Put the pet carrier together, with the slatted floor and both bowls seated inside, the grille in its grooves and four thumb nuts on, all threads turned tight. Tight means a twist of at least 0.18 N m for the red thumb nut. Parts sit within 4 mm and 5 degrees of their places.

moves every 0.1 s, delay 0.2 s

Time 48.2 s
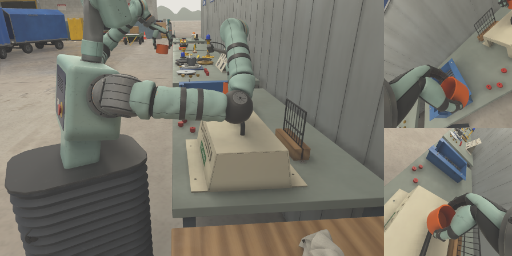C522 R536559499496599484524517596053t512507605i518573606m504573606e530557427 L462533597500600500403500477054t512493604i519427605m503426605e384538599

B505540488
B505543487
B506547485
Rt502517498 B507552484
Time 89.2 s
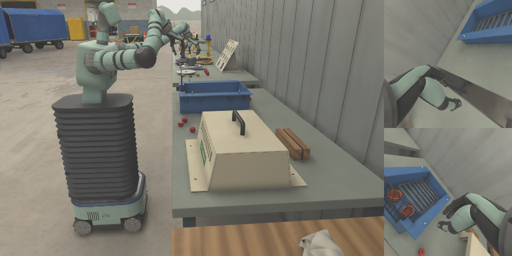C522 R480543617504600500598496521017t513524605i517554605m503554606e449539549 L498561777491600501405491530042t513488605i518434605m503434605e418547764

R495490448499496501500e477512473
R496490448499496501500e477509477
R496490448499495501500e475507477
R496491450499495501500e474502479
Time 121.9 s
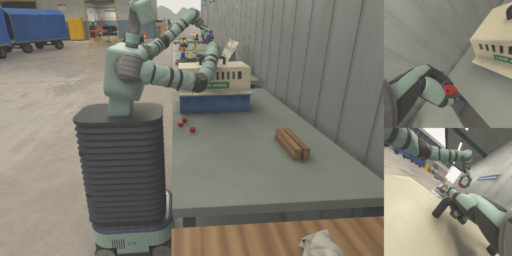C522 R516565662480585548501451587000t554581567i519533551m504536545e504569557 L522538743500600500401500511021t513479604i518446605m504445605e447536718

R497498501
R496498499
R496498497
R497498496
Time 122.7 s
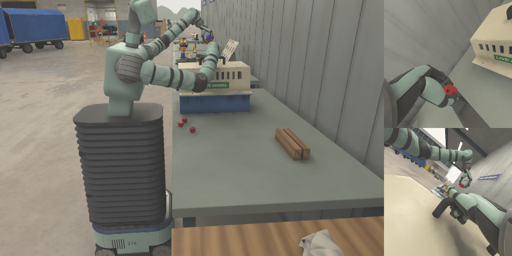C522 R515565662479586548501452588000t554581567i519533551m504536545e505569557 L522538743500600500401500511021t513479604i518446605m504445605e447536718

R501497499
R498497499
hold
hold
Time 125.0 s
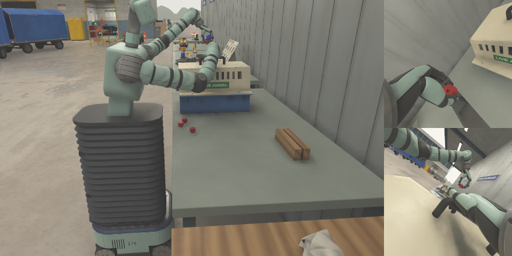C522 R515565662479585549502451587000t554581567i519565587m504567593e504569558 L522538743500600500401500511021t513479604i518446605m504445605e447536718

hold
Rt500500501
Rt501499501
Rt500500501
Rt501499501
hold
hold
Rt501500500
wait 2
Rt500499500
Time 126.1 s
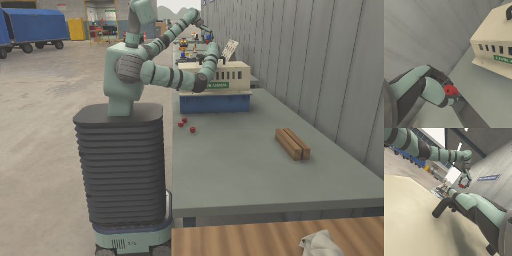C522 R515565662479585549502451587000t555580567i519568588m504571593e504569558 L522538743500600500401500511021t513479604i518446605m504445605e447536718

Rt500499500
hold
Rt499500500
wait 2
R501487494t499501501
R503476488
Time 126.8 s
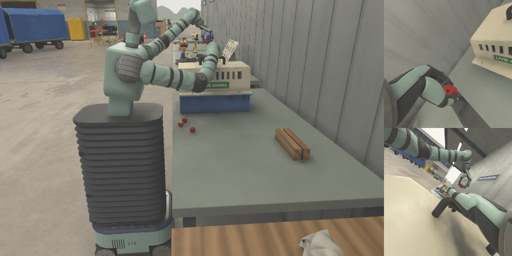C522 R515565662479585548502451587000t553580567i519568588m504571593e504569558 L522538743500600500401500511021t513479604i518446605m504445605e447536718

R504470486t501500500
R505468486
R504465488
R502462489
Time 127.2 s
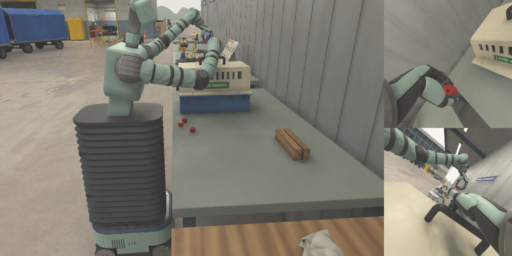C522 R517559659479585548502451587000t553581567i519568588m504571593e506565555 L522538743500600500401500511021t513479604i518446605m504445605e447536718

R499458487499499499500 L498498499
R496458482498499499500
R493480470496498498500
R491507458494497498500
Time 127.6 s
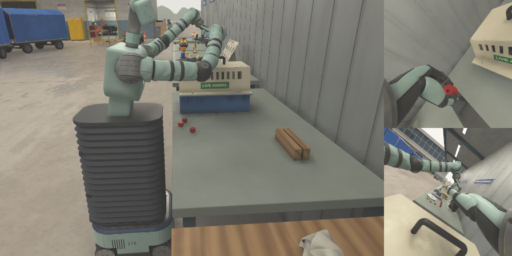C522 R519541654480585548501451587000t554580567i519568588m504571593e509554554 L522538743500600500401500511021t513479604i518446605m504445605e447536718

R491523454493496498500
R491530455493496497500
R490532456494496497500
R490532457494496498500
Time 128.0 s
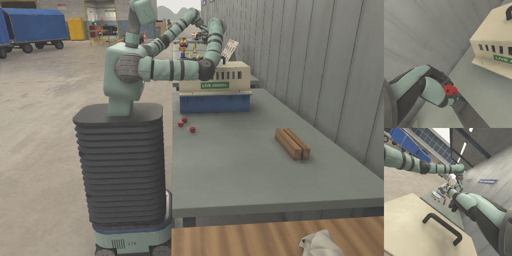C522 R517539640481589542497457590000t554580567i519568588m504571593e512554541 L522538743500600500401500511021t513479604i518446605m504445605e447536718

R490532457493496498500
R490533457493496498500
R491533457493496497500
R491533457493496497500
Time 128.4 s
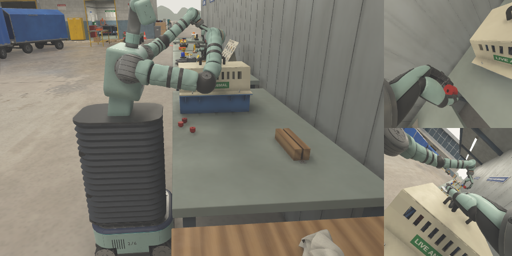C522 R514554621484593533490465593000t554580567i519568588m504571593e512563524 L522538743500600500401500511021t513479604i518446605m504445605e447536718

R490532457494496498500
R490533457494497497500
R490533457494497497500
R490533456493496497500
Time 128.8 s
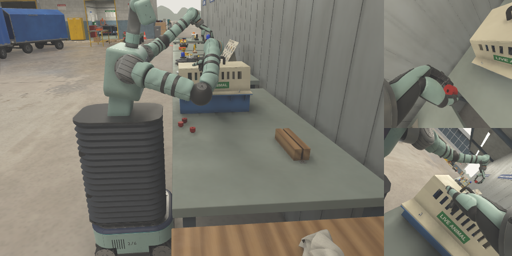C522 R511570599487597522483476596000t554580567i519568588m504571593e506570507 L522538743500600500401500511021t513479604i518446605m504445605e447536718

R490533456493496497500e475514468
R490532457494496497500
R491533458494496497500
R491533457494496497500
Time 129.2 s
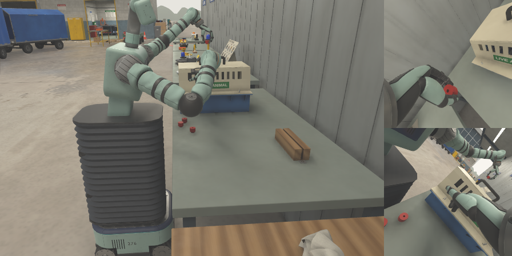C522 R507585580492599513478485596000t554580567i519568588m504571593e496577491 L522538743500600500401500511021t513479604i518446605m504445605e447536718

R490532457494497497500
R490530459494497497500e467507477
R492525467495497497500
R494518477496498498500
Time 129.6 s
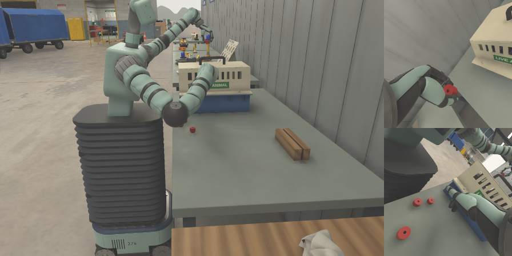C522 R505598563497600506473493596000t554580567i519568588m504571593e482580476 L522538743500600500401500511021t513479604i518446605m504445605e447536718

R497509487498499499500
R499502496
R499500499
hold
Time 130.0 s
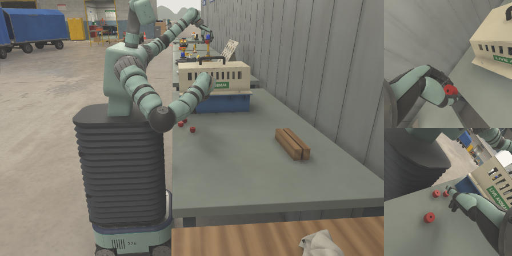C522 R503608550501600500469500595000t554580567i519568588m504571593e473582471 L522538742500600500401500511021t513479604i518446605m504445605e447536718

hold
Rt506492505i500502505m500501501
Rt509469520i499509513m500503504
Rt495443533i499516515m499511509
Rt464426531i499517509m499513509
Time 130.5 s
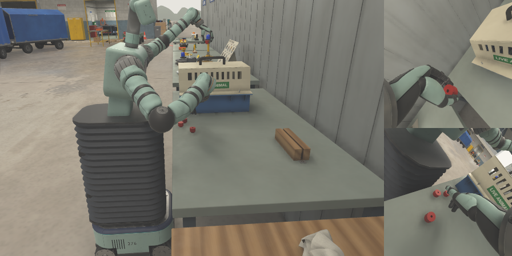C522 R503608550501600500469500595000t556579568i519568589m504571593e473582470 L522538743500600500401500511021t513479604i518446605m504445605e447536718

Rt453439518i499508504m499513507
Rt464463504m500507503
Rt480482497i500501500m500504501
hold
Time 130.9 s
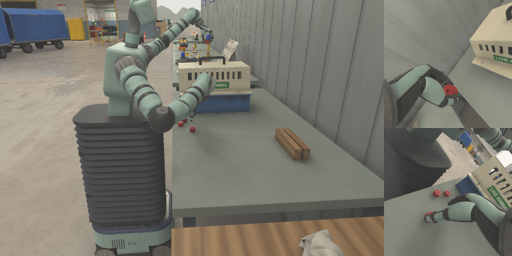C522 R503608550500600500469500595067t533507606i518588604m503586604e473582470 L522538743500600500401500511021t513479604i518446605m504445605e447536718

hold
hold
hold
hold
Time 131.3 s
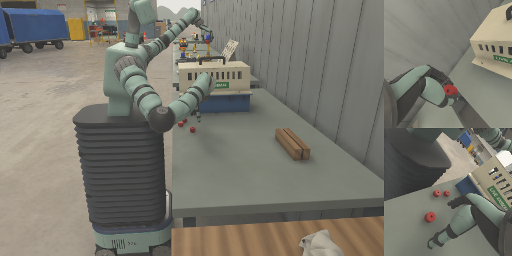C522 R503608550500600500469500595080t513490603i518587605m503589605e473582470 L522538743500600500401500511021t513479604i518446605m504445605e447536718

R492507504t500509501i500497500m500495500
R486517507t500515501i500491500m500489500
R488521506t500516501i500490500m500487500
R493520502t499514500i500492499m500487500
R497512500t499506500i500491499m500488500 Lt502486496i500507498m500506498
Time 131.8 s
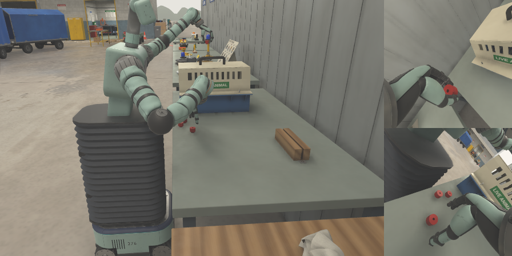C522 R500612552501600500469500595073t513497604i518582606m503584605e471585471 L522538743500600500401500511021t513479604i518446605m504445605e447536718

Rt500506500i500495500m500495500
Ri500495500m500495500
Ri500498500m500499500
Rt501511499i500493500m500496500 Lt500489497i499506499m500505498
